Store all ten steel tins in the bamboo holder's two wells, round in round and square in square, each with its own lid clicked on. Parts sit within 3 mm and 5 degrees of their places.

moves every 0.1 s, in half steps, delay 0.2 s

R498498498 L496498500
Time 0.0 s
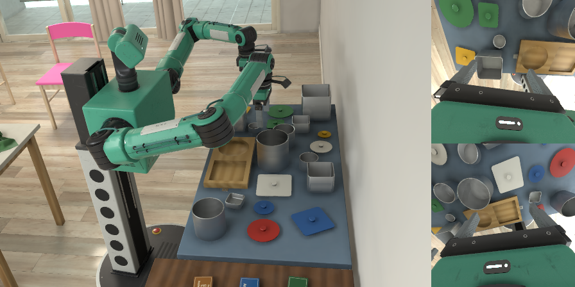C533 R528715614500600499473499404110e486670531 L519722708500600500474500404110e455678775

hold
R496500500e502500502 Le502498500
R496500500e504496500 L498500498e504494500
Re504492500 Le504494502
R498500498e504488498 Le504492502
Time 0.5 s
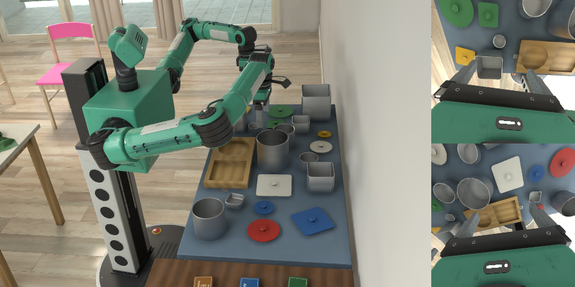C533 R528715614500600499473499404110e486669531 L519722708500600500474500404110e456678775

Re506486498 Le504488504
Re506484498 Le502482504
Re506484498 Le500474502
Re506484498 Le500470502
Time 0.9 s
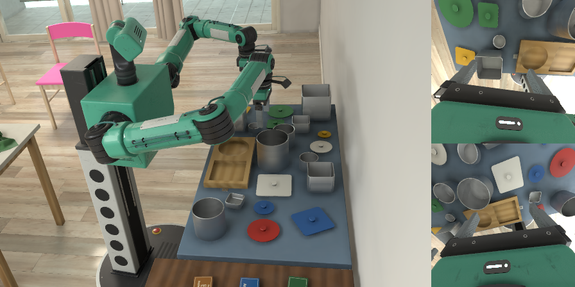C533 R528715614500600499473499404110e487665530 L519722708500600500474500404110e456675775

Re506482500 Le500464502
Re506482500 Le502464500
R498498498e506482500 L496498500e502466500
Re504482500 Le504470500
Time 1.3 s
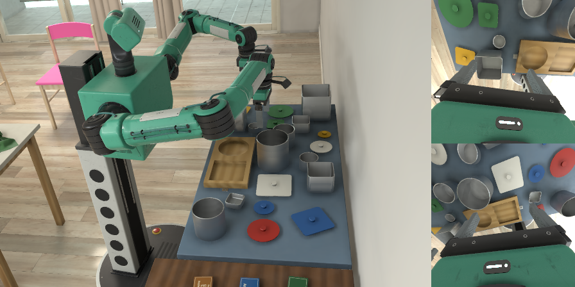C533 R527715614500600499473499404110e488661529 L519722708500600500474500404110e456666776

Re504484502 L496496498e504474500
Re504488502 Le504480500
R498496500e504490502 Le504486500
Re504492502 L498496500e504490500
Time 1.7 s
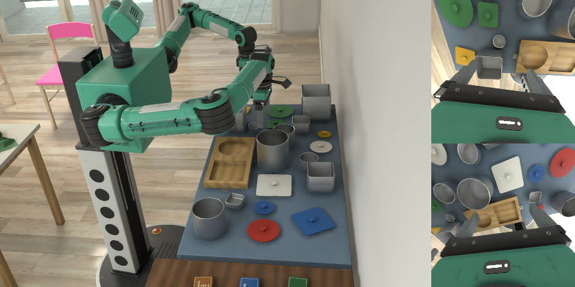C533 R528715614500600499473499404110e488657529 L519722708500600500474500404110e456659776

hold
Re502498502 Le502502500
hold
hold
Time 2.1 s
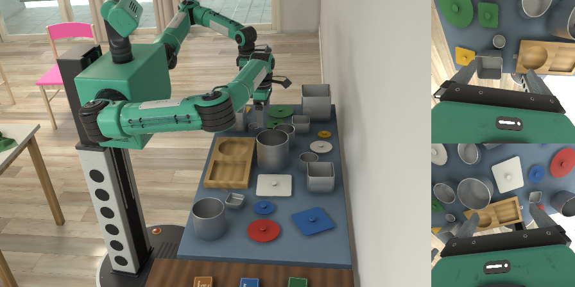C533 R528715614500600499473499404110e489656529 L519722708500600500474500404110e456657776

hold
R487498479 L514506495500500500460
R478500459 L532516492500500500460
R475504445 L547526488500498500460e551662487
R469504438 L555530487500498498460e554654469
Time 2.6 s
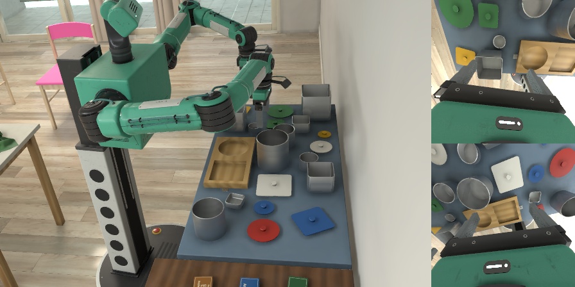C533 R526715611500600499473500404110e487656525 L521723707499600500474500404097e460669776

R463502430 L561530481500498498468e558628457
R456504418 L571538480e563602449
R451506407 L581544476502498498500e567572447
R451506403 L585546476502498498500e563560445
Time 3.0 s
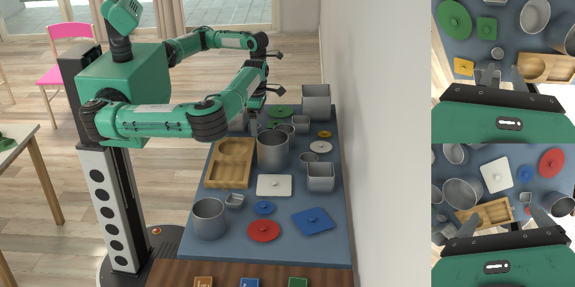C533 R519716597500600500473500404110e480656510 L534731704499600499475499403037e472697768

R453506404 L587544478502496498500e559554443
R451506405 L587546478
R451506405 L587548478500498498500
R451506405 L587548478500498496500
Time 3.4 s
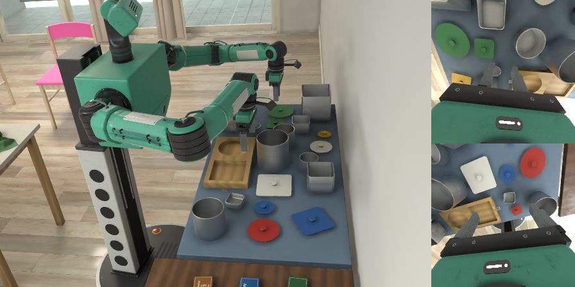C533 R509718577500600500473500404110e466658491 L553742699499600500477500403037e485709755

R449506403 L587546478500498496500
R449506403e409512435 L587546478500498498500
R451506405e405508441 L585548480500496498500
R453506406e401508447 L585552480
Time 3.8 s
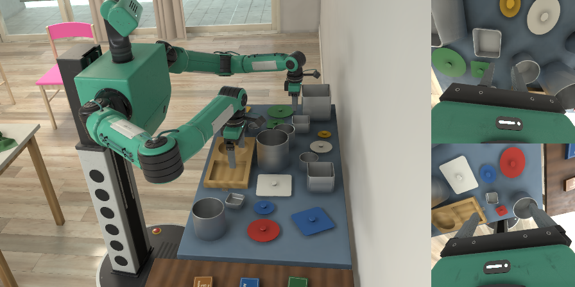C533 R499719556500600500473500404110e446661475 L572753695499600500479500402037e496715741

R451506405 L585554482500498496500
R451506405 L581556482500498496500
R451506405 L569554485
R453506408 L546546492502498498500
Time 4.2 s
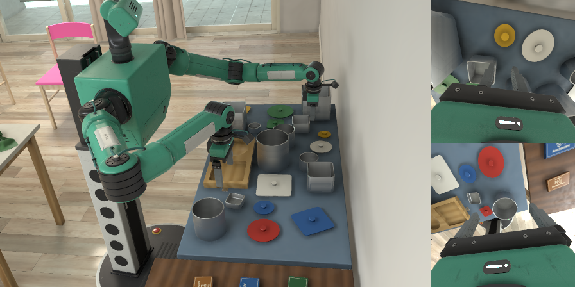C533 R488721535500600500473500404110e423664464 L591765690499600499481499402037e507718725

R456506416 L526530497
R465504438 L510514501
R476502461
R489500483 L500500504
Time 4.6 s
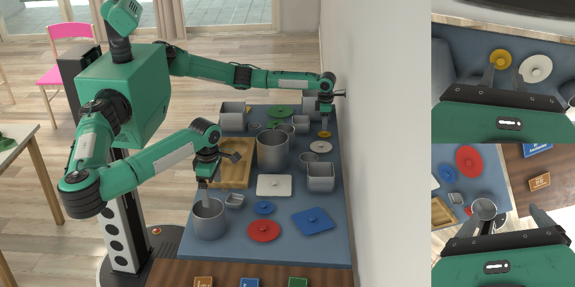C533 R479723516500600500473500404110e402668460 L599774688499600500482500402037e511718716

hold
hold
hold
hold
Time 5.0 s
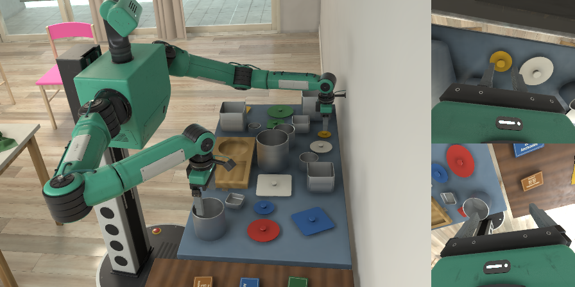C533 R477723513500600500473500404110e400668460 L600774688500600500482500402037e511718716

hold
R496496502 L496496502
L496496502
hold
L498496502
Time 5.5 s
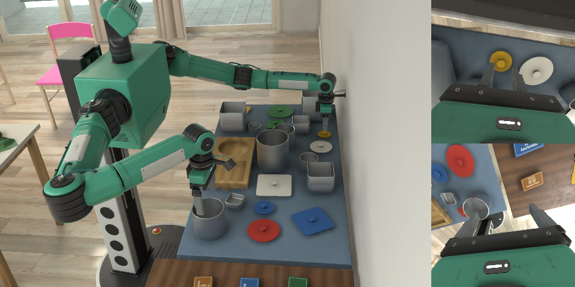C533 R477723513500600500473500404110e399668460 L599774688500600500482500402037e511718717

hold
L498498502
L498508504
L496522506
L496534506
L496538506
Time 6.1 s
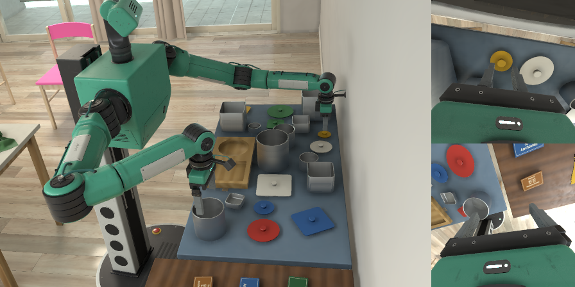C533 R477723513500600500473500404110e399668460 L599775689500600500482500402037e510718717

L498530504
L498520502
L498508500
L496502500
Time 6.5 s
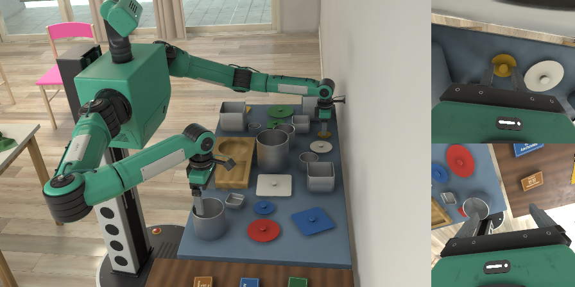C533 R477723513500600500473500404110e399668460 L599783690500600500482500402037e510721716

hold
hold
L498500502498500500463
hold
hold
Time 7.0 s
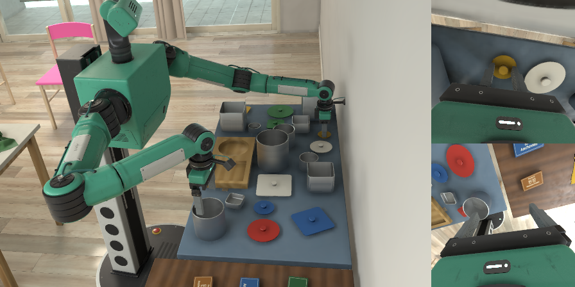C533 R477723513500600500473500404110e399668460 L599783690500600500482500402036e510721716

L498502500
L498500500
L496486500
L496462500
L488432503
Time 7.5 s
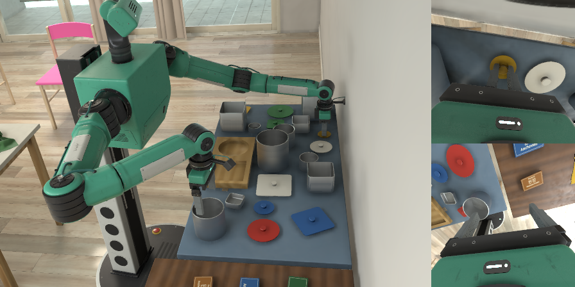C533 R477723513500600500473500404110e399668460 L599783690500600500482500402018e509721716

L478408509
L461406514e485476551
L445418517
L427442522
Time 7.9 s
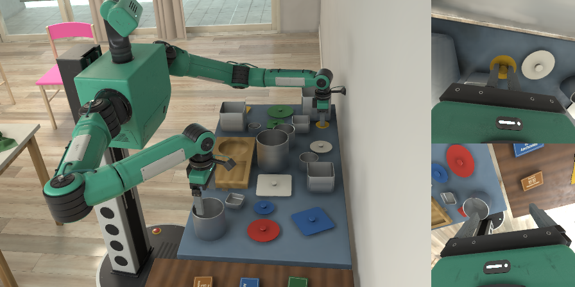C533 R477723513500600500473500404110e399668460 L594765691501600500482500402018e507717725

L411460528
L398480531
L392498531
L392512531500500502500
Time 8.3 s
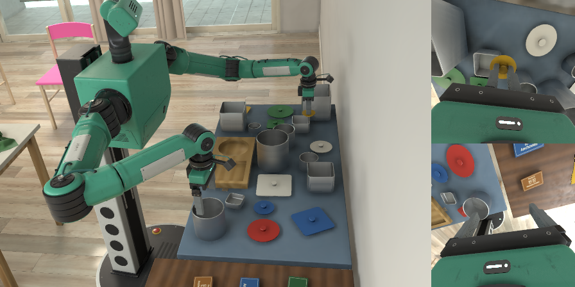C533 R477723513500600500473500404110e399668460 L577756696501600500482500402018e496716741

L392522533
L394526531
R498498500 L394528531e426454568
L394530531e431438565
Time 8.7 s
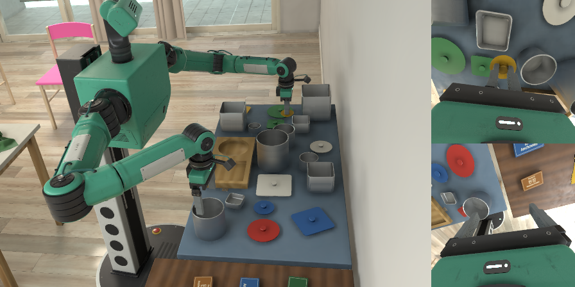C533 R477723513500600500473500404110e400668460 L554760703501600500482500402018e479712758

L398530529e437424559
L417528524e454432542
L441526517
L470518508
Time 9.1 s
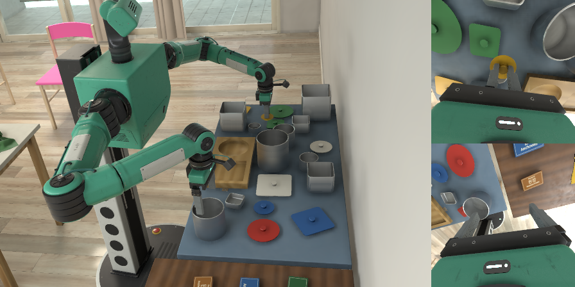C533 R476722513500600500473500404110e400668460 L533766709501600500482500402018e465697771

L488506503
hold
L498498500
hold
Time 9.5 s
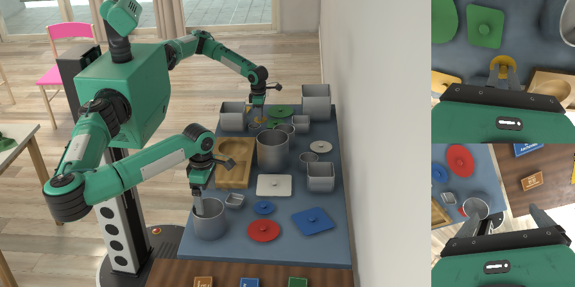C533 R477723513500600500473500404110e400668460 L530769710500600500482500402018e463693772

hold
hold
L500500500
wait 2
L480500503
L464502508
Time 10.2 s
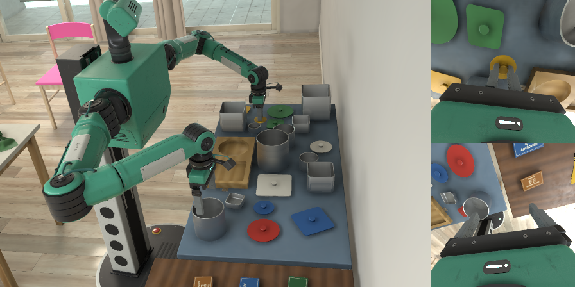C533 R477722513500600500473500404110e400668460 L530769710500600500482500402018e463693772

L462512508500500502500
L470522506
L484524503
L496520502
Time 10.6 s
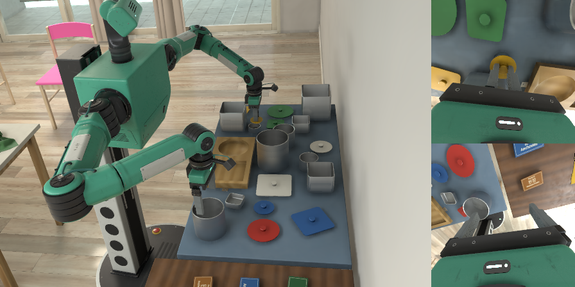C533 R476722513500600500473500404110e400668460 L523771712500600500482500402018e461687774

L498518502
L498516500
L498514500
L498514500
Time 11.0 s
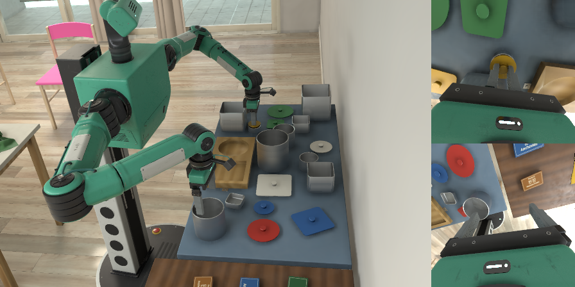C533 R477722513500600500473500404110e400668460 L522776712499600500482500402018e461689774

hold
L498508500
hold
hold
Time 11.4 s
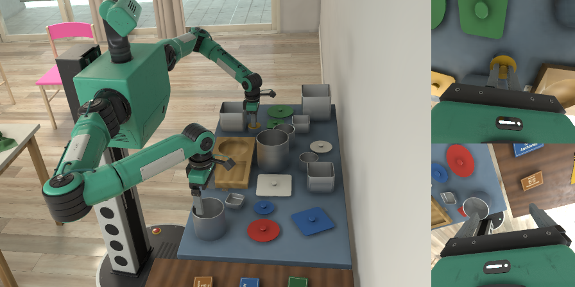C533 R476723513500600500473500404110e400668460 L523777712500600500482500402018e461690774

L498516500
L498524500
L498530500
L498534500
L498536500
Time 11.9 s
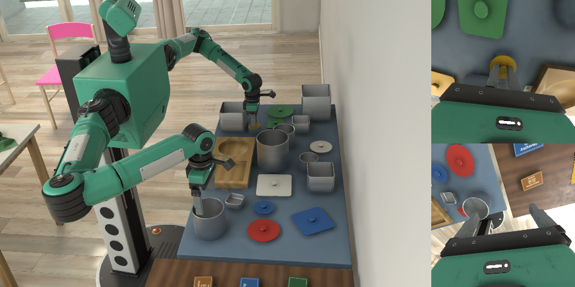C533 R476722513500600500473500404110e400668460 L522778712500600501482501402018e461692773

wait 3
L498538500
hold
hold
L498516500
L500490496
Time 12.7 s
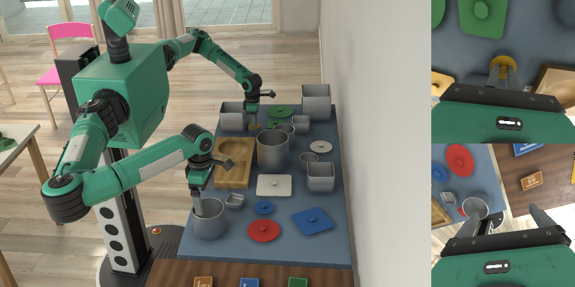C533 R476723512500600500473500404110e400668460 L522778712500600501482501402018e461692773

L507448486
L513406477
L518394461
L527404447
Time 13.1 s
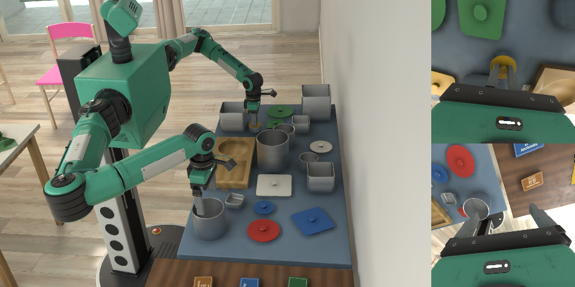C533 R477723513499600500473500404110e400668460 L524771710499600500482500402018e462689774

L539418436
L548430428500500498500
L550440418
L550448412e596546421
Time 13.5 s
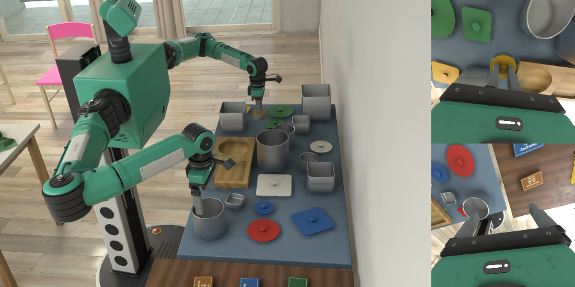C533 R477722513500600500473500404110e400668460 L531751698499600500482500402018e472704765

L551458408e600506427
L553466409e596484429
L555472407500500500500e592474427
L557476407e586466426
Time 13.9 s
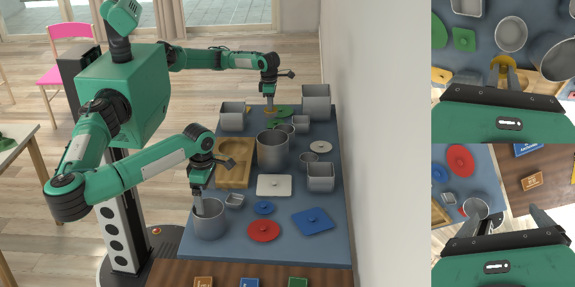C533 R477723513500600500473500404110e400668460 L543741678500600500482500402018e493708749

L557482407e578464424
L557488407e568478417
L557496407
L555508407
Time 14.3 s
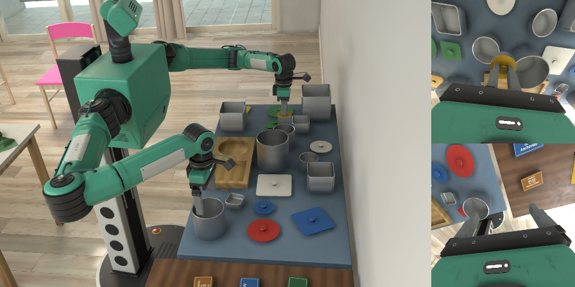C533 R477722513500600500473500404110e400668460 L556737658499600501482501402018e510701732

L550526412
L546544422
L535560442
L524572461
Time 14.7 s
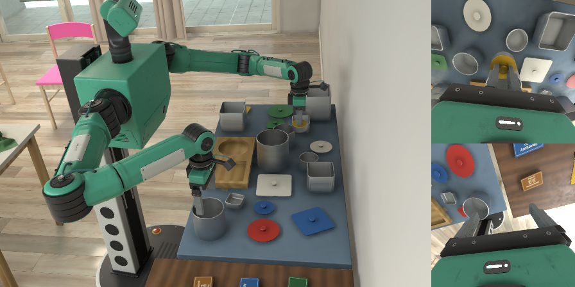C533 R477723513500600500473500404110e399668460 L568741638499600501482501402018e519704712

L511568481
L502554494
L500530502
hold
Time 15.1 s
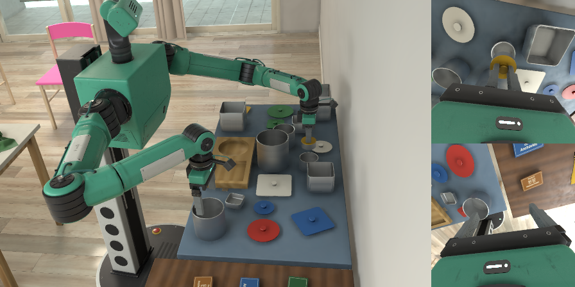C533 R477723513500600500473500404110e399668460 L572755630499600501482501402018e519709705

L498500502
hold
hold
hold
L498498504
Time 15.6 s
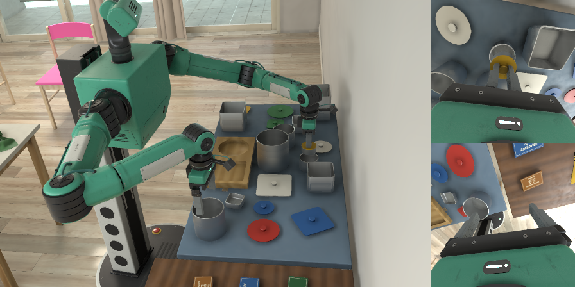C533 R477723513500600500473500404110e399668460 L572757630500600501482501402018e519710705

hold
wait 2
L500508504
L500516504
L500522504
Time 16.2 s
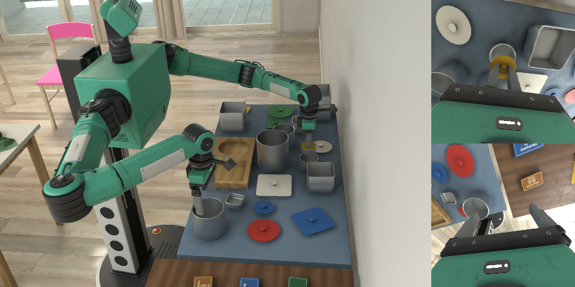C533 R477723513500600500473500404110e399668460 L572757630500600501482501402018e518710705

L500524504
L498528502e498506498
L498532500
L500534502
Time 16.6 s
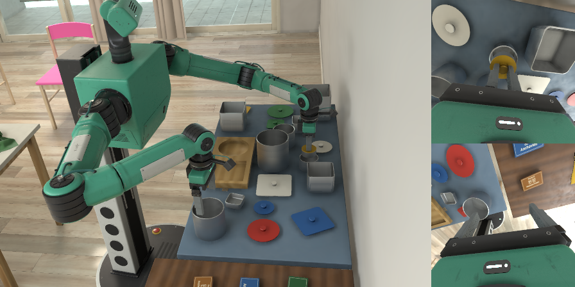C533 R477723513500600500473500404110e399668460 L573763631500600501482501402018e518712705

L498536502
L498534502
L498532500
L498528500
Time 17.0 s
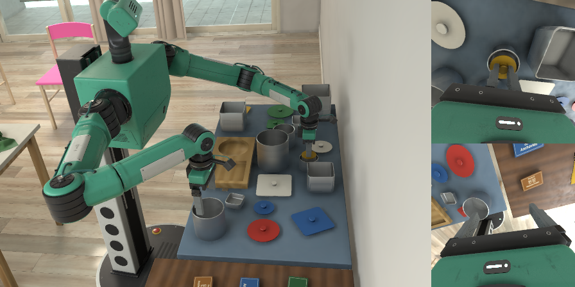C533 R477723513500600500473500404110e399668460 L573771631500600501482501402018e517715705

L498522502
L500510502
hold
hold
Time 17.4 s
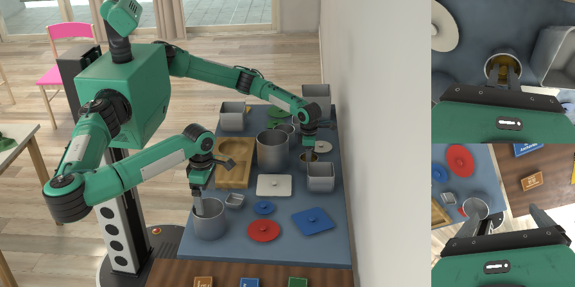C533 R477723513500600500473500404110e399668460 L573777631500600501482501402018e516717704

hold
R486498495 L498498502500500500519
R473500487
R459500480
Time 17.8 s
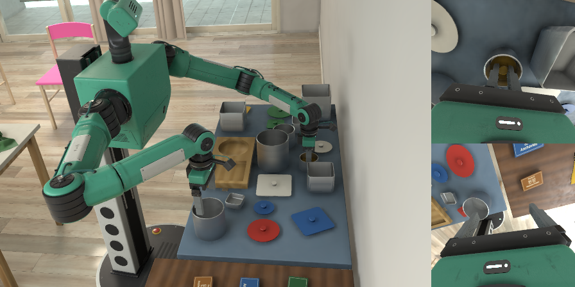C533 R476723512500600500473500404110e398668460 L573777631500600501482501402029e516717704

R451500476 L498494502
R457500478 L498476502
R469500484 L496452498
R484498493 L487432487
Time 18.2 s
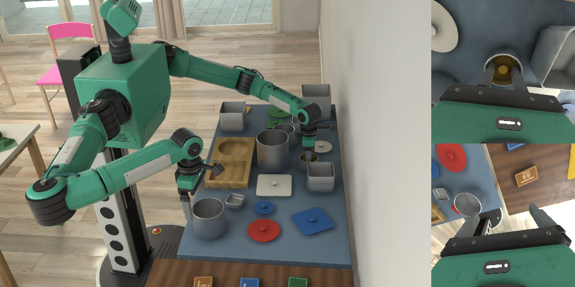C533 R467723507500600500473500404110e386670461 L572775631500600501482501402037e516717704

L473422475e514472495
L456432454
L443452437
L432480424
